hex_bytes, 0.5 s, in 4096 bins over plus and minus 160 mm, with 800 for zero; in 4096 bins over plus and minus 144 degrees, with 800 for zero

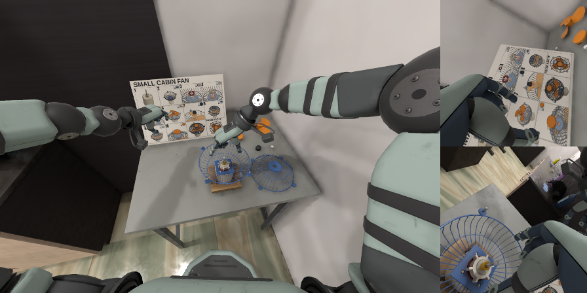R 18 385 314, 0 100 -2, -99 0 -13, 60, tips 12 -10 103, 14 88 104, 5 37 66, -8 34 55. L -213 348 414, 0 91 41, -52 35 -78, 31, tips 13 -9 104, 13 -69 105, 5 -37 62, -8 -34 56. Base. Camera 560, 0 75 66, 100 0 0

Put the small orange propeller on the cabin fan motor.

7F87147FD7DF7E18956937FF89C81A7F37A781A8018027EE8008008007FB8008048008008009DA800800800800800800800800800800800800800800800
